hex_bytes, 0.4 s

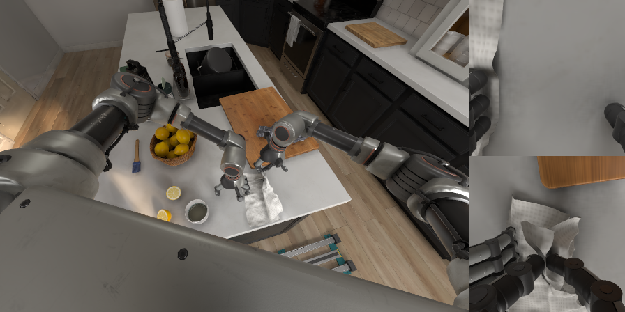R 118 620 352, -20 98 -5, 94 21 26, 0, tips 0 -11 146, 23 95 135, 0 6 148, -23 99 133. L -11 703 292, -3 100 -1, -97 -3 -25, 105, tips 0 63 145, 23 -60 147, 0 -60 147, -23 -60 146. Base. Head 15 56. Camera 723, 0 83 56, 100 0 0

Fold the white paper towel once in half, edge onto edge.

800800800800800800FF78008008008008008008008008008008008008EA83D6A88008008002A68008008008007CD7F18007E67FF800800800800800800800800
